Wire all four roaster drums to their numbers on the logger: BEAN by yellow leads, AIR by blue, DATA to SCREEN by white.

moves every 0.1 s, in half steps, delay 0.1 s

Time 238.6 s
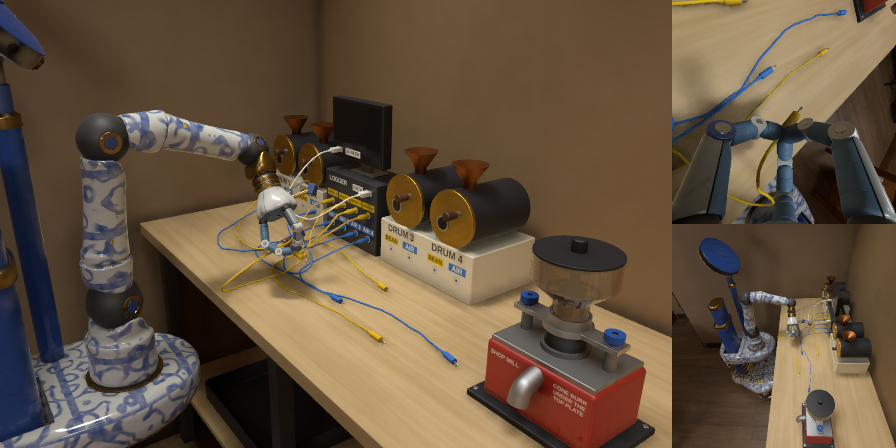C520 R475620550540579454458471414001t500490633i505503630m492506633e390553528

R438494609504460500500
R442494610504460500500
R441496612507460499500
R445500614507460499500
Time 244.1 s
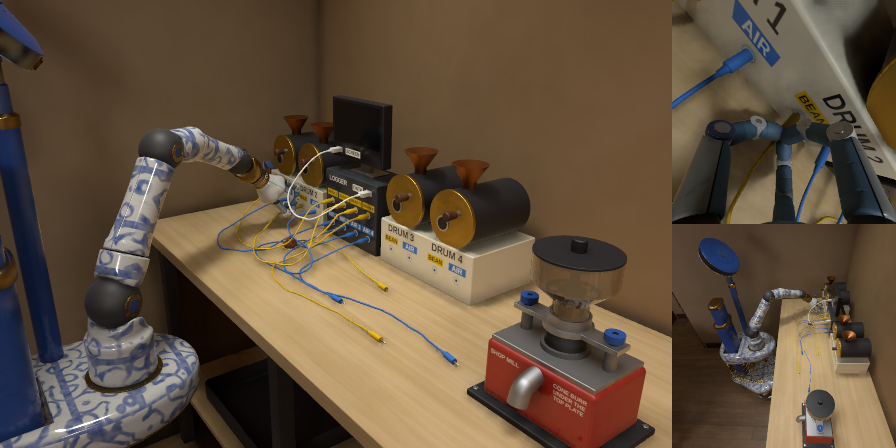C520 R468637673555569547577480439001t500490633i504502629m491505633e404569571

R515504506
hold
hold
R508504501
R502504496t500514490i488493490m518489484
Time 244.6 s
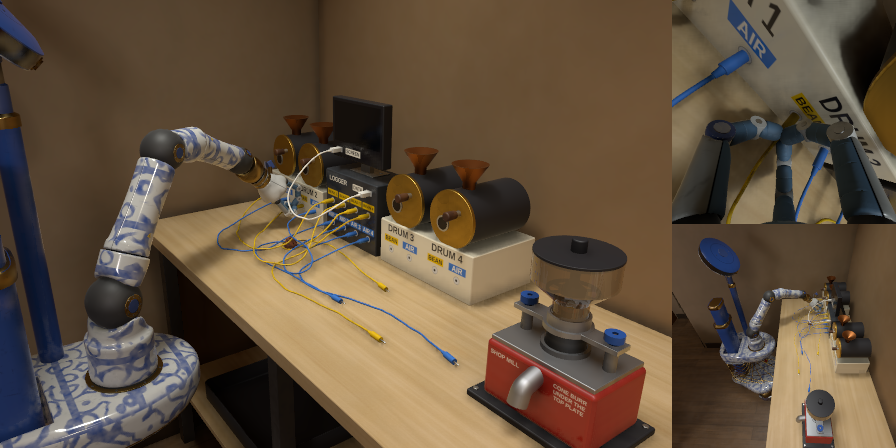C520 R469637673555569547577480439001t500490632i503502629m491505633e405569572

R500502496t500509493i493496494m513492489
R501502498t500500497i503502500m502498495
Rt500494500i510506503m495503499
Rt500492501i511507504m493503500
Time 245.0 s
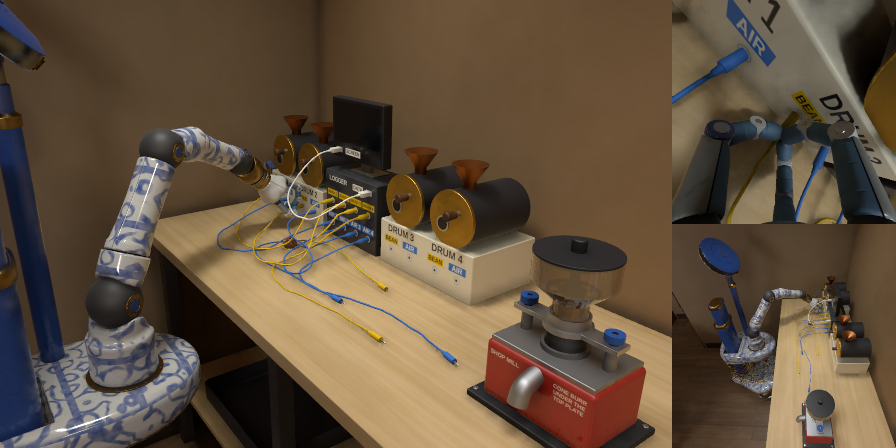C520 R469637673555569547577480439002t500489632i505503629m491506632e404569571

Rt500492502i510506504m493504502
Rt500497500m496502501
Ri502501500
Rt500501500
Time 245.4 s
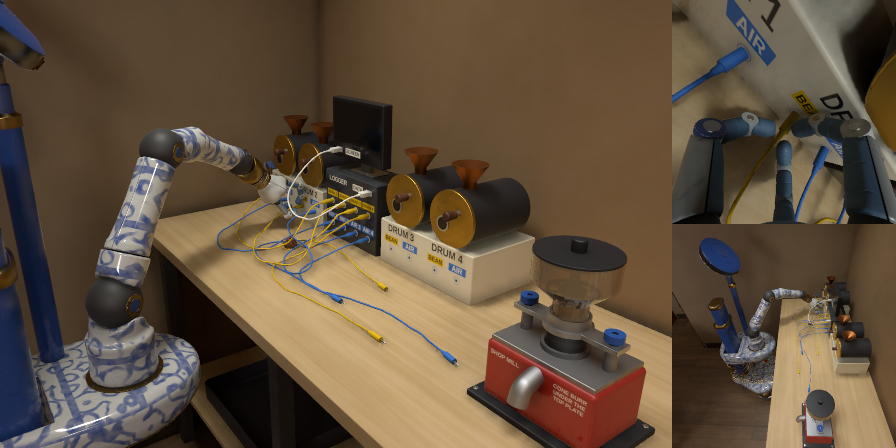C520 R469637673555569547577480439020t500482633i515509632m484509633e404569571

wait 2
R499498497m501500500
R496494494t500497500i502501500m498501500
R485486485t500495500i505502500m496502500
R474480474
R467474459
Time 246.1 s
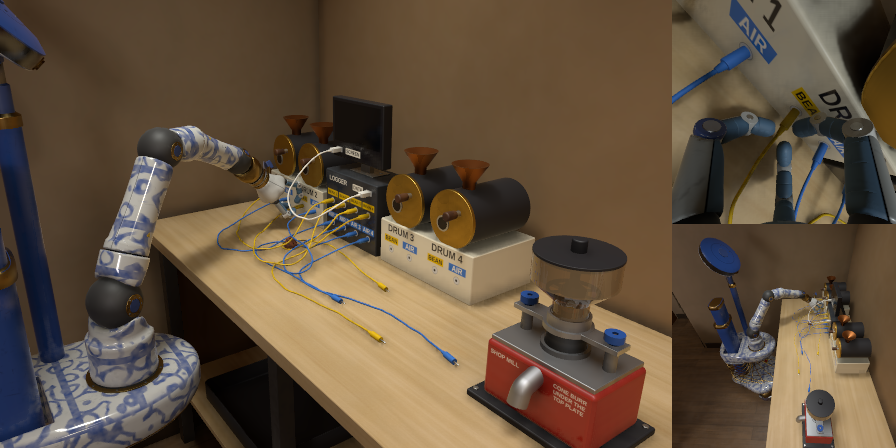C520 R467636671555569547577480439024t500480633i517510632m483510633e403567569

R466472445
R465468427
R467468413
R472470400
